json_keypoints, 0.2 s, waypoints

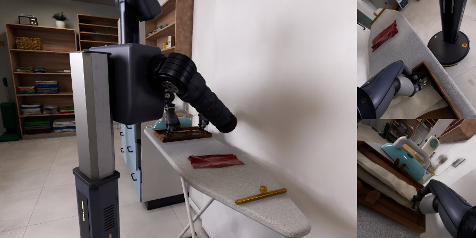R 633 67 917, 12 27 -95, 39 87 30, 0, tips 16 39 125, 23 49 125, 8 49 126, -10 43 56, -22 42 51. L 423 160 918, 12 27 -95, 39 87 30, 0, tips 17 -37 125, 22 -51 126, 8 -48 126, -10 -43 56, -22 -42 51. Base. Camera -437 -691 1289, 73 65 -23, 67 -74 3
{"right": {"points": [617.8, 34.2, 1031.1, 628.6, 58.0, 913.5, 636.5, 75.4, 919.5], "thumb": [15.6, 38.6, 125.3], "index": [22.8, 49.1, 125.3], "middle": [8.2, 49.5, 125.8], "ring": [-10.2, 43.4, 55.7], "little": [-22.0, 42.1, 50.8]}, "left": {"points": [408.9, 127.6, 1032.7, 427.2, 169.1, 921.2, 419.3, 151.7, 915.2], "thumb": [16.8, -36.8, 125.3], "index": [22.0, -50.7, 125.8], "middle": [7.7, -47.8, 125.6], "ring": [-10.0, -43.2, 55.7], "little": [-21.8, -41.9, 51.1]}, "base": [0.0, 0.0, 0.000]}

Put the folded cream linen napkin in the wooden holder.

{"right": {"points": [618.0, 32.6, 1028.1, 628.0, 55.8, 910.4, 635.9, 73.2, 916.2], "thumb": [17.2, 64.2, 114.6], "index": [19.9, 36.7, 120.3], "middle": [4.8, 38.5, 119.5], "ring": [-10.2, 43.1, 55.7], "little": [-21.6, 42.0, 51.0]}, "left": {"points": [408.1, 127.4, 1029.8, 426.5, 167.9, 917.9, 418.7, 150.5, 912.1], "thumb": [17.8, -60.8, 116.2], "index": [20.1, -38.8, 120.5], "middle": [5.2, -37.3, 119.1], "ring": [-10.4, -42.8, 55.8], "little": [-21.2, -41.2, 51.4]}}
